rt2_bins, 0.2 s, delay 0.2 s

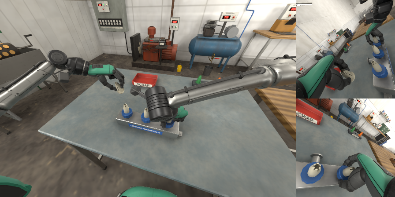R 391 -35 79, 0 1 -100, 81 -58 0, 42, tips 16 18 125, 25 74 125, 7 75 125, -10 42 56, -22 41 51. L 504 206 156, 15 -33 -93, -42 83 -36, 17, tips 15 -29 125, 23 -61 125, 6 -61 125, -10 -43 56, -22 -42 51. Base. Head 7 35. Camera 145 12 432, 72 11 -68, 13 -99 -2

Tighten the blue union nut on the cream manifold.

0 128 128 128 129 127 119 176 128 112 131 129 136 129 129 136 130 128 128 128 128 128 128 128 128 128 128 128 128 248 128 128 128 128 128 128 128 128 128 128 128 128 128 128 128 128 128 128 128 128
